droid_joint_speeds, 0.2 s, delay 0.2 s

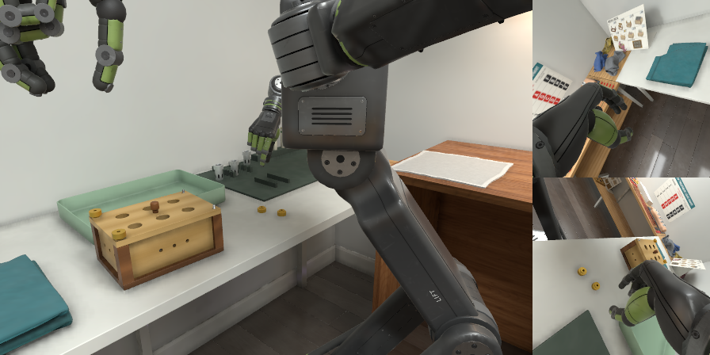R joints 102 109 -128 137 105 -49 -78, 224 -271 893, 18 7 -98, 3 100 7, 22, tips 15 21 124, 15 73 125, 6 43 74, -10 40 66, -21 39 60. L joints 73 138 -44 128 110 -72 19, 206 480 1176, 1 0 -100, -94 -33 -1, 34, tips 15 -22 124, 23 -71 125, 7 -71 125, -10 -41 66, -21 -39 60. Torso joints 435. Base. Camera -26 768 1192, 22 -92 -31, -97 -22 -3

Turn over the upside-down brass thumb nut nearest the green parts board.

[-0.34, -0.96, -0.29, -0.17, -0.43, 0.62, -0.05, 0.77, 0.000, 0.000, 0.000, 0.000, 0.000, 0.000, 0.000, 0.000, 0.000, 0.000, 0.000, 0.000, 0.000, 0.000, 0.000, 0.00, 0.01, 0.00, 0.00, 0.01, 0.00, -0.01, 0.65, 0.000, 0.000, 0.000, 0.000, 0.000, 0.000, 0.000, 0.000, 0.000, 0.000, 0.000, 0.000, 0.000, 0.000, 0.000, -0.002, 0.000, 0.000, 0.00]
